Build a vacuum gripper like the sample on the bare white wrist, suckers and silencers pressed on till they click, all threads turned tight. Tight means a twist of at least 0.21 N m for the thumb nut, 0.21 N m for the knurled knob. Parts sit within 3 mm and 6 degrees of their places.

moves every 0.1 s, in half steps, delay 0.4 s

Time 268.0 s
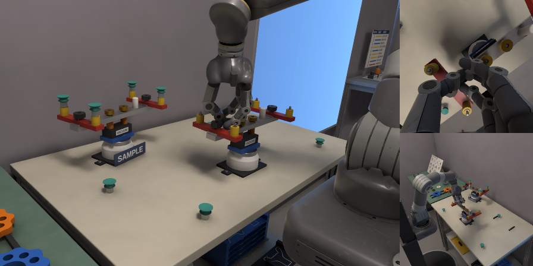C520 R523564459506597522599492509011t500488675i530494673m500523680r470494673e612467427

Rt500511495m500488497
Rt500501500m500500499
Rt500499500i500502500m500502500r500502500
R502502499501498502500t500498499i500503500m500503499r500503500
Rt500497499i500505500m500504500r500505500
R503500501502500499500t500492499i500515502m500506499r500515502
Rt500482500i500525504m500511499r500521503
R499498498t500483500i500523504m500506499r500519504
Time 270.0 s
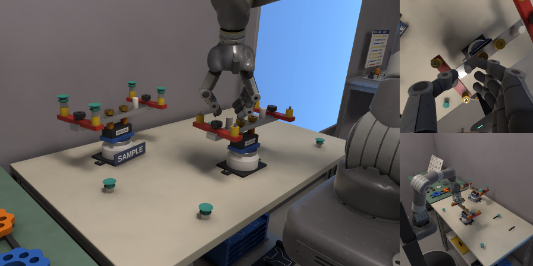C520 R523557457506597523599492510033t500471676i530526678m500527678r470527678e614466424

Rt500445497i500579479m500551497r500581477
Rt500463494i500559475m500537494
Rt500480494i500529482
Rt500489496i500512490r500510492
Rr500505496
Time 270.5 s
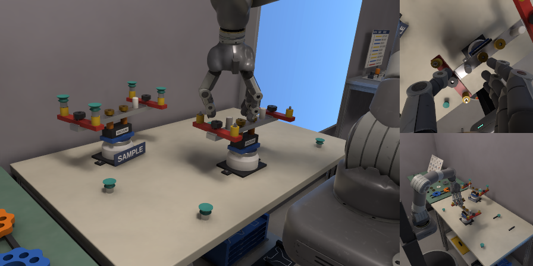C520 R523557457506597522599492510101t500438683i530580681m500563684r470583680e614466424

R498500497t500500499m500496500
R494496483497496499500t500511500m500488500e499504510
R488492463494492499500
R480488444492488498500t500511499m500490499
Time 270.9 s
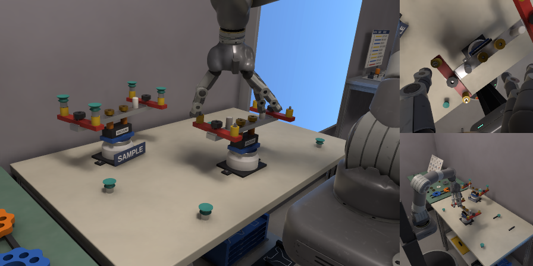C520 R523557457506597523599492510152t500410677i530623659m500590678r470622659e614466424

R475486428490484499500t500508499m500490499
R471484414487482499500t500507499m500489499
R468484406484480498500t500506500m500488500
R466486403486478497500t500507500m500487500
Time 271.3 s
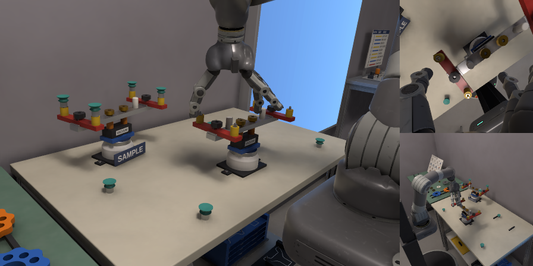C520 R521555452505598520599492514137t500418677i530624657m500578679r470625657e613467426

R465492401486478497500t500507500m500487501
R470510405485480495500t500508500m500487500
R476530415485480495500t500509500m500488500
R483550433486480497500t500509500m500488500
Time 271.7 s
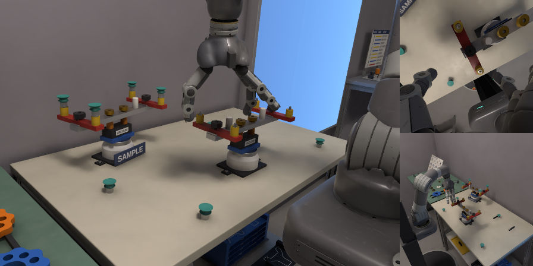C520 R514552432504599512595493529116t500426676i530624657m500565678r470625657e607466427

R489568450488482496500t500509500m500488500
R497584469488484496500t500510500m500488500e458506520
R504594483489484498500t500510500m500490500e461512528
R507588493493490500500t500510500m500495500e467512523
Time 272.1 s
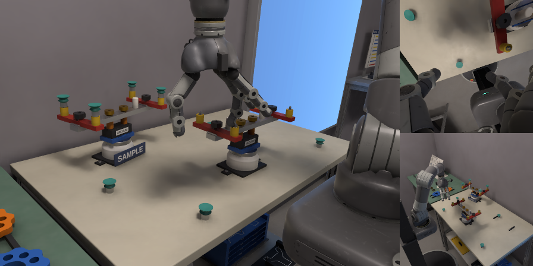C520 R508558411507600503588493546089t500436676i530625657m500548678r470625657e597464427

R508574497t500510500m500496500e474508515
R506556498t500511500e480506510
R504538500t500512500
R503520501t500512500
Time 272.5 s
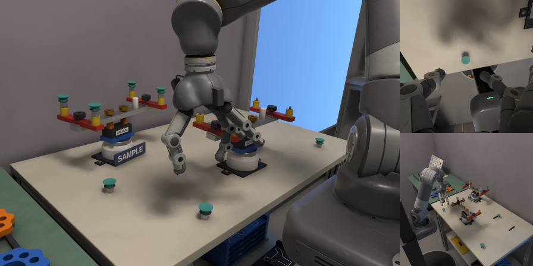C520 R508576406510599497583493556067t500446676i530625657m500537678r470625657e587466430

Rt500505499i500498502m500491498r500498502
Rt500503500i500501500m500500499r500499500
Rt500503500m500501500r500500499
R500502500r500501499
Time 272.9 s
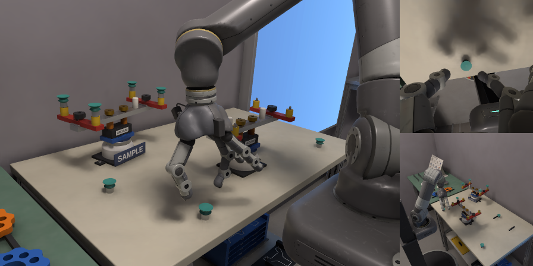C520 R509585406510599497583494556055t500457676i530625657m500535678r470625657e584466432

R502516499t500502500
R503532498
R504542500
R504546500
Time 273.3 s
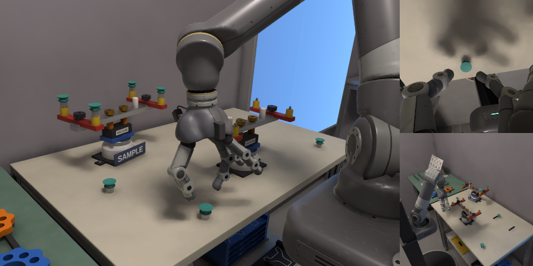C520 R509586406510599497583494556048t500462676i530625656m500533678r470624657e584466432

R503538498e477510512
R502526499
R501512502
hold
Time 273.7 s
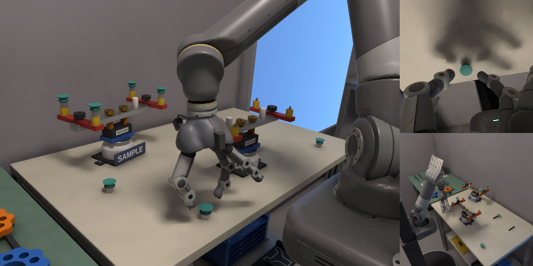C520 R510593405510599497583494556047t500463676i530625656m500534678r470625657e579467433

hold
Rt500505500m500496500
Rt500512500m500489500
Rt500512500m500489500
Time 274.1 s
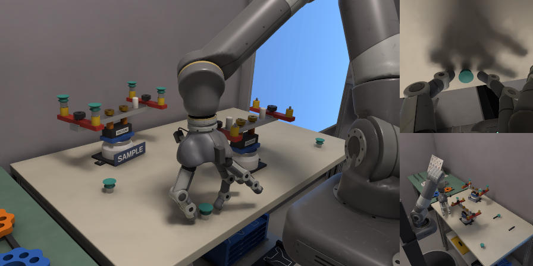C520 R510598405510599497583494556047t500463676i530625656m500534678r470625657e577469435

Rt500513500m500488500
Rt500513500m500488500
Rt500502499i500499501m500498499
Rt500505497i500496504m500490495r500495504
